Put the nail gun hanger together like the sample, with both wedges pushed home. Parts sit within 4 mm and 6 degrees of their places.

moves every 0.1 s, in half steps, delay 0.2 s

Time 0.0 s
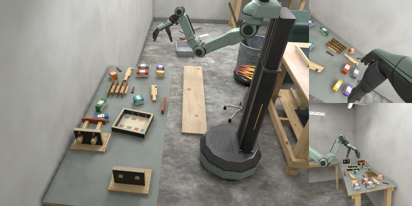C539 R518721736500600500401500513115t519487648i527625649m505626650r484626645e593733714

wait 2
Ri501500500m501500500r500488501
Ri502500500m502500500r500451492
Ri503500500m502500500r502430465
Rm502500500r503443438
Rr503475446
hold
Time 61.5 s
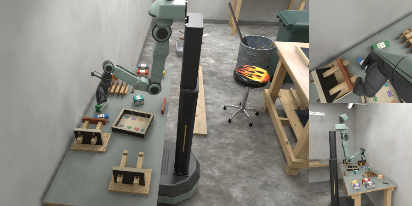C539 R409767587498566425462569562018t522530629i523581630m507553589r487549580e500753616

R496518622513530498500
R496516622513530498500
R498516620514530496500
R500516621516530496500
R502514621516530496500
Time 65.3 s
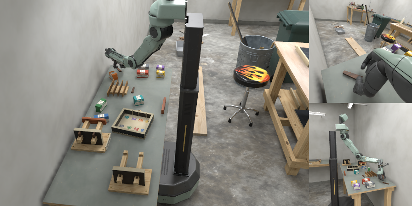C539 R419800760477594527586507551017t522531629i523581630m507553589r487548580e466730664

R503542497
R501538498500498500500
R500528500
R500520500
R500510500
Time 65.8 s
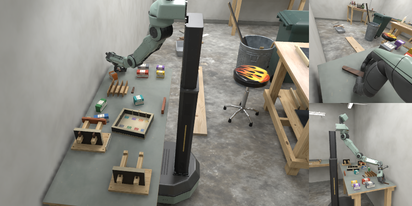C539 R420810760477594526585507551017t522531629i523581630m507553589r487548580e464728666

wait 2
Rt500503500i500498501
Rt500505500i500496501
hold
Rt500503500i500496501
Ri501496501
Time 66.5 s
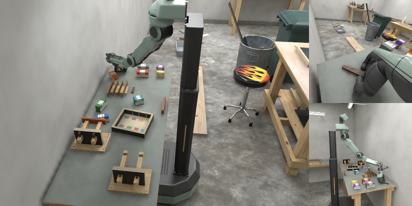C539 R420810760477594527586506551012t522534629i523579630m507553589r487548580e464727666

Rt500502500i501496501
Ri500495500
Rt500503500i500495500
Rt500499500i500499500
Rt500501499i500498499m500500499r500500498
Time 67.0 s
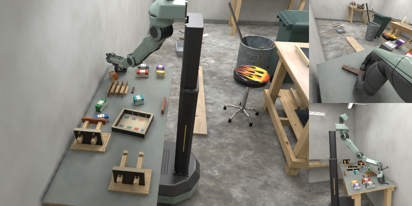C539 R420810760477594527586506551006t522537629i524573630m507552589r487548580e464727666

Rt500504498i500496498m501500496r500500496
Rt500505497
Rt500506497i501495498m500500496r500500496
Rt500505498m500500496r500500497
Ri501494498m500500496r500500497
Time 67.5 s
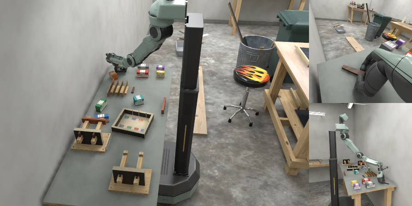C539 R420811760477594527586506551005t522538628i524573630m508553585r487548576e464727666

Rm500500496r500501497
Rm500500496r500501497
R499500498
R499492498m500501497r500501497
R500482500t501504499i501495498r500501497
